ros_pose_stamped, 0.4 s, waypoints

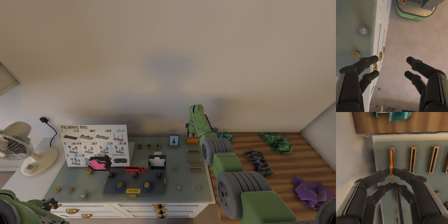R 661 -170 111, 0 0 -100, -100 0 0, 0, tips 18 -9 146, 18 6 146, -18 6 146, -18 -5 146. L 196 549 138, 0 0 -100, -99 -16 0, 59, tips 18 38 146, 18 -37 147, -18 -37 147, -18 37 147. Base. Camera 116 2 887, 72 0 -70, 0 -100 0
right_pose: {position: {x: 0.6607, y: -0.1698, z: 0.1109}, orientation: {x: -0.708, y: 0.706, z: -0.003, w: 0.001}}
right_gripper: {position: 0.0000}
right_thumb: {thumb_x: 0.0182, thumb_y: -0.0090, thumb_z: 0.1460}
right_index: {index_x: 0.0184, index_y: 0.0064, index_z: 0.1463}
right_middle: {middle_x: -0.0184, middle_y: 0.0062, middle_z: 0.1460}
right_ring: {ring_x: -0.0184, ring_y: -0.0052, ring_z: 0.1463}
left_pose: {position: {x: 0.1958, y: 0.5493, z: 0.1384}, orientation: {x: 0.763, y: -0.647, z: 0.001, w: 0.002}}
left_gripper: {position: 0.0586}
left_thumb: {thumb_x: 0.0179, thumb_y: 0.0377, thumb_z: 0.1464}
left_index: {index_x: 0.0184, index_y: -0.0368, index_z: 0.1466}
left_middle: {middle_x: -0.0184, middle_y: -0.0374, middle_z: 0.1466}
left_ring: {ring_x: -0.0184, ring_y: 0.0375, ring_z: 0.1468}
base: {forward: 0.0000, left: 0.0000, turn_left: 0.000}

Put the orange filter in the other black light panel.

right_pose: {position: {x: 0.6602, y: -0.1714, z: 0.1290}, orientation: {x: -0.708, y: 0.706, z: -0.003, w: 0.001}}
right_thumb: {thumb_x: 0.0181, thumb_y: 0.0133, thumb_z: 0.1341}
right_index: {index_x: 0.0184, index_y: -0.0250, index_z: 0.1266}
right_middle: {middle_x: -0.0184, middle_y: -0.0224, middle_z: 0.1275}
right_ring: {ring_x: -0.0184, ring_y: 0.0253, ring_z: 0.1268}
left_pose: {position: {x: 0.1957, y: 0.5494, z: 0.1384}, orientation: {x: 0.763, y: -0.647, z: 0.001, w: 0.002}}
left_gripper: {position: 0.0585}
left_thumb: {thumb_x: 0.0179, thumb_y: 0.0376, thumb_z: 0.1464}
left_index: {index_x: 0.0184, index_y: -0.0372, index_z: 0.1467}
left_middle: {middle_x: -0.0184, middle_y: -0.0375, middle_z: 0.1466}
left_ring: {ring_x: -0.0184, ring_y: 0.0377, ring_z: 0.1466}
base: {forward: 0.0001, left: -0.0001, turn_left: 0.000}
